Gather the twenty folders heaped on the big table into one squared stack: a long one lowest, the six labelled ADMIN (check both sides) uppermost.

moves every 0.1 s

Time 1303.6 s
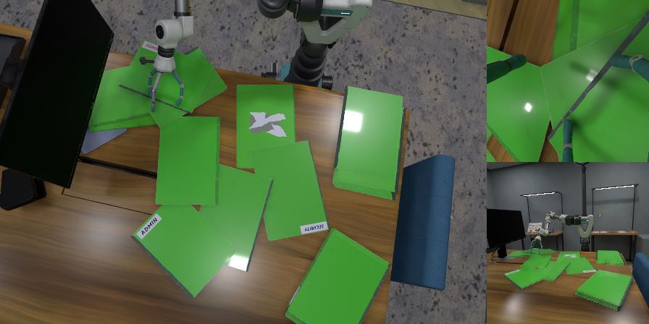C576 R420842400478575438523566572126t500431699i560536699m440535700e459738517

R507487514500500501500i501499500
R503480496498499499500
R499477478497498499500
R495484456495496500500
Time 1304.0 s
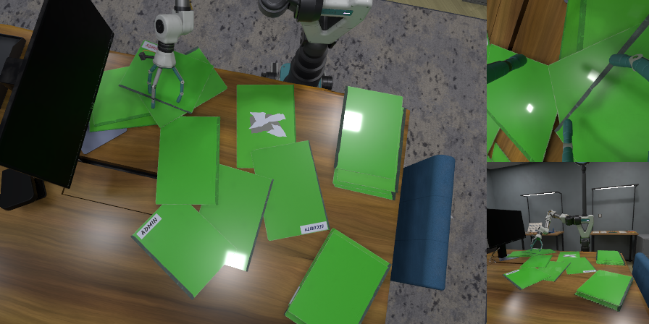C576 R420835398479574436522567571126t500431699i560535699m440535700e462732518

R492494437493493501500
R489502426492491502500
R488505421492490502500e459536452
R489505420492490502500
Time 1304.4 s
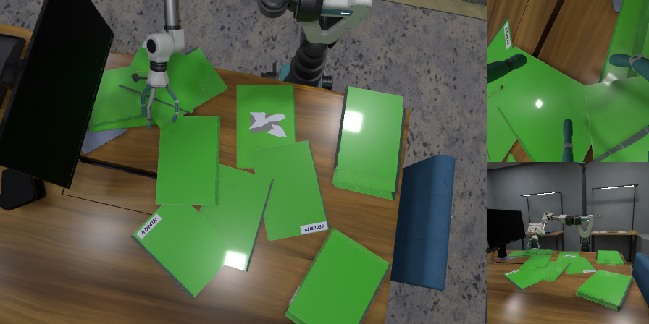C576 R417835373485568428514573567126t500431699i560535699m440535700e449740505

R490505420491490502500
R489505421491490502500
R489505421491490502500
R489505421491490501500
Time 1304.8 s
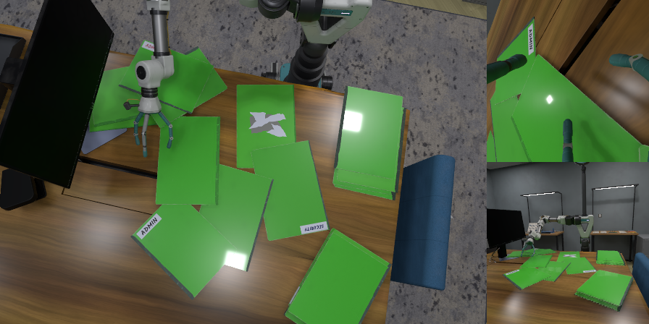C576 R413836346493561421505580560126t500431699i560535699m440535700e439751486

R489505421491490501500
R489504421491490501500
R489504422491490501500
R489504423492490500500
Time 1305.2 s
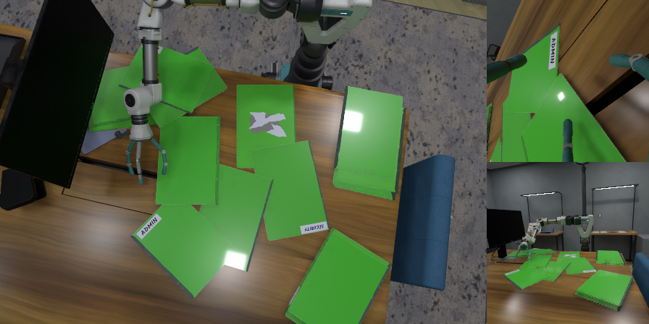C576 R410838318503552415498585552126t500431699i560535699m440535700e434760462

R490505428492491500500
R492504440493493500500
R494502455495495500500e508526449
R496500474
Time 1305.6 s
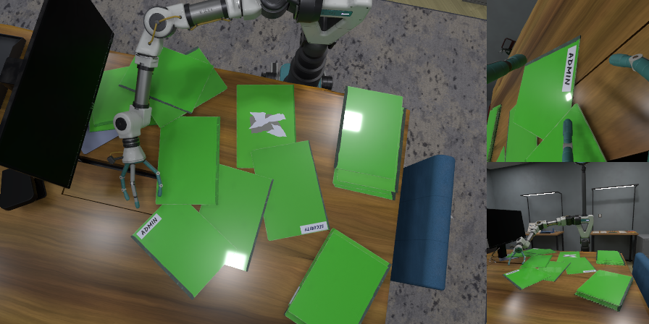C576 R408838298511546412494589546126t500431699i560535699m440535700e435769440

R499501489498499500500
hold
hold
hold
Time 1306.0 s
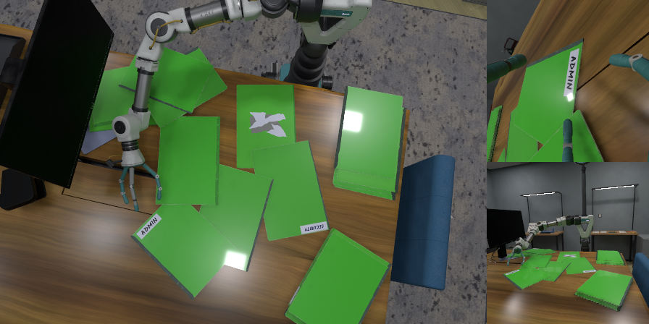C576 R407839296512545412494589545126t500431699i560535699m440535700e436771437

R501500501
B498501499
B494504496
B487509493
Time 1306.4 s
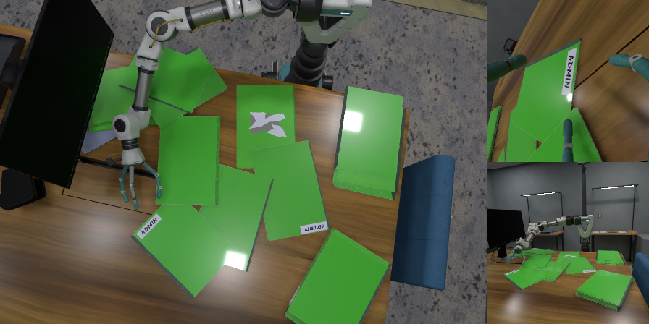C576 R407839299511545411494589545126t500431699i560535699m440535700e436771439

B481514489
B474518485
B468522482
B463526479
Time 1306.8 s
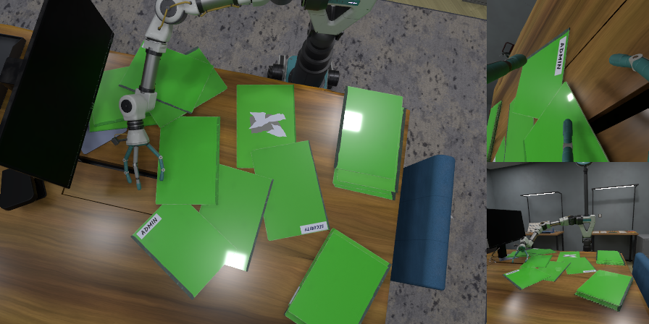C576 R409839319507545411496589545126t500431699i560535699m440535700e444771456

B459529475
B454532473
B450535471
B447537469
